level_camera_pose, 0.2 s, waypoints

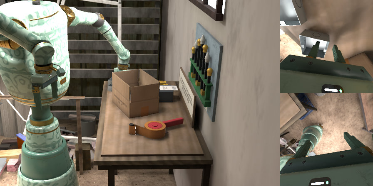R -349 554 1244, 2 100 0, -28 0 -96, 110. L -109 850 2166, -10 98 -17, 83 -1 -56, 44. Base. Camera 1693, 1 38 92, 100 -2 0
R413638561502600500472500404110 L473712791490598483583499444044 B500500500

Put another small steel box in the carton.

L473713791490598484583499444044
